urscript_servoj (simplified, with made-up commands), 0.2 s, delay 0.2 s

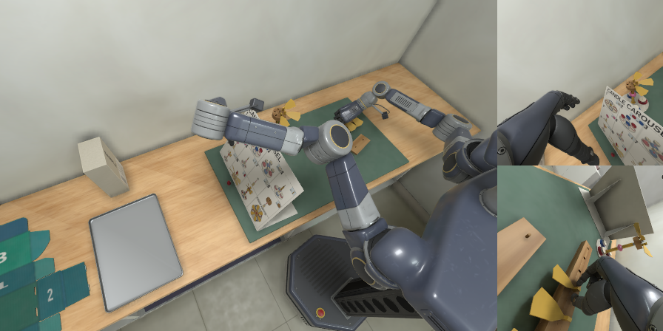R joints 62 69 -85 61 109 -70 -107, 553 -334 52, 34 1 -94, -1 100 0, 8, tips 15 31 124, 15 63 126, 6 44 74, -10 40 66, -21 39 60. L joints -9 111 75 59 -55 -107 -57, 601 289 418, 2 -23 -97, -93 35 -10, 96, tips 15 12 123, 21 -106 124, 4 -106 125, -13 -107 122, -28 -104 102. Torso joints 566. Base. Camera 198 537 981, 39 -33 -86, -60 -80 4
right: servoj([1.0770, 1.2031, -1.4866, 1.0702, 1.9111, -1.2192, -1.8690])
right: rq_move(235)
right: set_thumb([0.015, 0.031, 0.124])
right: set_index([0.015, 0.063, 0.126])
right: set_middle([0.006, 0.044, 0.074])
right: set_ring([-0.010, 0.040, 0.066])
right: set_little([-0.021, 0.039, 0.060])
left: servoj([-0.1490, 1.9451, 1.3067, 1.0382, -0.9608, -1.8633, -0.9876])
left: rq_move(0)
left: set_thumb([0.015, 0.012, 0.123])
left: set_index([0.021, -0.106, 0.124])
left: set_middle([0.004, -0.106, 0.125])
left: set_ring([-0.013, -0.107, 0.122])
left: set_little([-0.028, -0.104, 0.102])
set_torso([0.566])
set_base([0.000, 0.000, 0.0000])

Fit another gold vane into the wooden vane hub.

right: servoj([1.0776, 1.2052, -1.4938, 1.0691, 1.9168, -1.2148, -1.8720])
right: rq_move(252)
right: set_thumb([0.015, 0.035, 0.124])
right: set_index([0.016, 0.057, 0.126])
right: set_ring([-0.010, 0.040, 0.065])
